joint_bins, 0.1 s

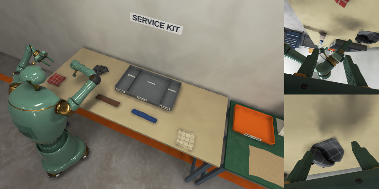R joints 132 24 -104 102 -126 91 -128, 615 -79 96, 50 -1 -87, 0 100 -1, 79. L joints 72 49 -15 102 159 -115 1, 509 216 196, 0 -88 -48, 100 0 0, 51. Torso joints 156. Base. Camera -334 -965 1287, 60 17 -78, 35 -93 7

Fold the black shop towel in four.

128 128 128 128 128 128 128 183 128 128 128 128 128 128 128 117 128 133 115 128
